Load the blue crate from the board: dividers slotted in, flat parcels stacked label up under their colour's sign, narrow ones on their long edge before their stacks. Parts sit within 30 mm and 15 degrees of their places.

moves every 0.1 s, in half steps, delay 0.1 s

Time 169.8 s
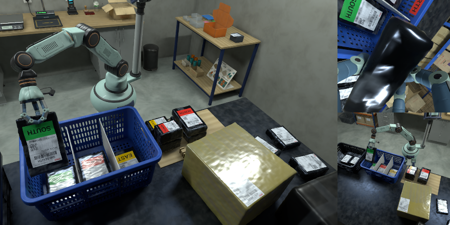C540 R380671425528578444535437430036t500453645i506514639m495514638e406619535

hold
R506536490
R510574480
R512590474
R512588476
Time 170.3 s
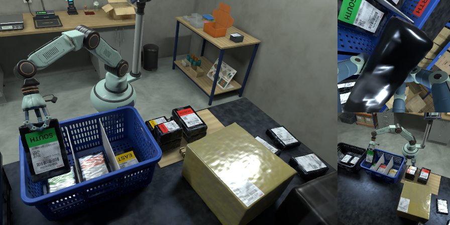C540 R381681422528578444534437430036t500453645i506514639m495514638e406621534

R512588478
R512588478
R510586480
R510576482
R508556488
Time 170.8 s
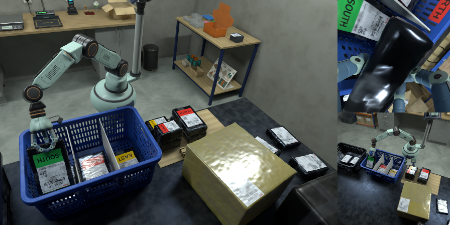C540 R384706415528578444534437430036t500453645i506514639m495514638e405629526

R504538494
R502528498
R500526498
R500514498
hold
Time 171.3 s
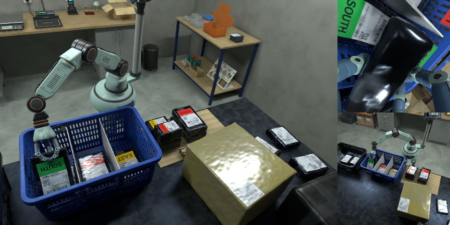C540 R385717414528578444534437430036t500453645i506514639m495514638e405634522

R500496502
hold
hold
hold
R500496500
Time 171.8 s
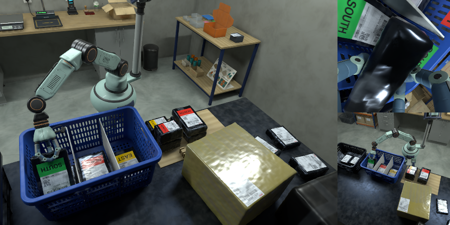C540 R385717414528578444534437430036t500453645i506514639m495514638e404634521

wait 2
R500502498t500525495i488489491m511489492
R502504496t500509499i496495497m503495497
R502502496t500499500i501500500m499500500
R502502498t500497500i503501500m497501500
R502504498t500496500i504502501m496502501
